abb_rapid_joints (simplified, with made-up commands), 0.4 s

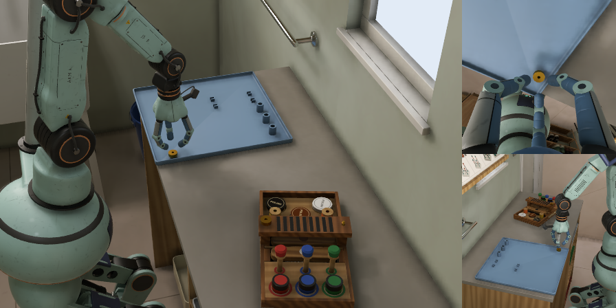R joints -18 -8 140 -6 37 114, 244 79 57, 0 -1 -100, -3 -100 1, 33, tips 0 -24 147, 21 12 146, -21 12 146. Torso joints 164. Base. Camera -55 -1416 1189, 24 75 -61, 95 -30 0
MoveAbsJ [-17.7,-7.9,140.5,-6.3,37.3,114.0], v10, fine, tool0;
g_MoveTo 32.7;
Set_thumb [0.0,-24.3,146.6];
Set_index [21.0,12.4,146.0];
Set_middle [-20.9,12.3,146.2];
Set_torso [164.3];
Set_base [0.0,0.0,0.0];

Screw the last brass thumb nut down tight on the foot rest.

MoveAbsJ [-17.6,-6.1,141.4,-6.1,34.2,113.0], v40, fine, tool0;
g_MoveTo 32.8;
Set_thumb [0.0,-24.2,146.6];
Set_index [20.4,12.5,146.0];
Set_middle [-20.8,12.1,146.1];
